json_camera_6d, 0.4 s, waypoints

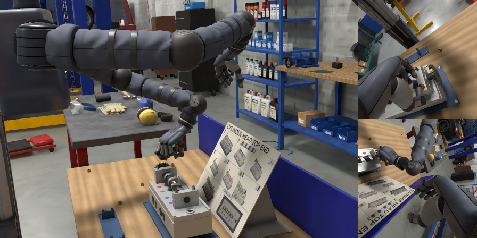R 172 -113 1359, 37 82 44, -66 -10 75, 44, tips 15 17 124, 21 76 126, 4 76 125, -12 77 122, -27 78 110. L -28 150 1528, 5 97 24, 92 -14 37, 13, tips 17 -27 107, 17 -67 108, 6 -43 74, -10 -41 65, -21 -40 59. Base. Camera 1452, -5 -97 -23
{"right": {"position": [0.172, -0.113, 1.359], "rotation": [-0.660, 0.559, -0.501, -0.656, -0.105, 0.747], "gripper": 0.044, "thumb": [0.015, 0.017, 0.124], "index": [0.021, 0.076, 0.126], "middle": [0.004, 0.076, 0.125], "ring": [-0.012, 0.077, 0.122], "little": [-0.027, 0.078, 0.110]}, "left": {"position": [-0.028, 0.150, 1.528], "rotation": [-0.392, -0.204, 0.897, 0.918, -0.143, 0.369], "gripper": 0.013, "thumb": [0.017, -0.027, 0.107], "index": [0.017, -0.067, 0.108], "middle": [0.006, -0.043, 0.074], "ring": [-0.010, -0.041, 0.065], "little": [-0.021, -0.040, 0.059]}, "base": [0.000, 0.000, 0.000]}

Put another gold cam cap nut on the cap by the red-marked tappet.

{"right": {"position": [0.172, -0.114, 1.359], "rotation": [-0.660, 0.559, -0.501, -0.656, -0.104, 0.748], "gripper": 0.044, "thumb": [0.015, 0.016, 0.124], "index": [0.021, 0.077, 0.126], "middle": [0.004, 0.077, 0.125], "ring": [-0.012, 0.076, 0.122], "little": [-0.027, 0.079, 0.110]}, "left": {"position": [-0.040, 0.130, 1.540], "rotation": [-0.758, -0.116, 0.642, 0.650, -0.212, 0.729], "gripper": 0.013, "thumb": [0.017, -0.027, 0.107], "index": [0.017, -0.067, 0.107], "middle": [0.006, -0.043, 0.075], "ring": [-0.010, -0.040, 0.066], "little": [-0.021, -0.039, 0.060]}, "base": [0.000, 0.000, 0.000]}
